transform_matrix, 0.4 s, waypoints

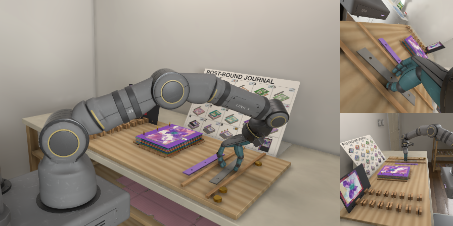R 477 -216 861, 0 0 -100, -8 100 0, 29, tips 12 19 105, 18 60 105, 4 60 105. Base. Camera -270 -573 1254, 75 60 -28, 64 -77 5
matrix: -0.997 -0.083 0.001 0.477 -0.083 0.997 0.001 -0.216 -0.001 0.001 -1.000 0.861; gripper: 0.029; thumb: 0.012 0.019 0.105; index: 0.018 0.060 0.105; middle: 0.004 0.060 0.105
base: 0.000 0.000 0.000

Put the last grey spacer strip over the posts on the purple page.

matrix: -0.997 -0.083 0.003 0.477 -0.083 0.997 0.000 -0.216 -0.003 -0.001 -1.000 0.856; gripper: 0.024; thumb: 0.013 0.023 0.105; index: 0.018 0.057 0.105; middle: 0.004 0.057 0.105
